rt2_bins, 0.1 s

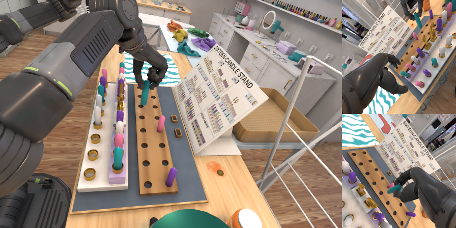R 561 -34 217, 0 0 -100, 90 43 0, 12, tips 15 33 124, 25 60 126, 6 61 125, -10 41 58, -22 41 52. L 448 219 217, 0 0 -100, -91 42 0, 70, tips 15 -4 124, 24 -89 125, 6 -89 125, -10 -40 66, -21 -39 59. Base. Camera 492 -510 508, 26 74 -62, 96 -17 20

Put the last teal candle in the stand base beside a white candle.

0 114 122 135 128 128 128 254 128 128 128 128 128 128 128 128 128 128 128 128 128 128 128 128 128 128 128 128 128 69 128 128 128 128 128 128 128 128 128 128 128 128 128 128 128 128 128 128
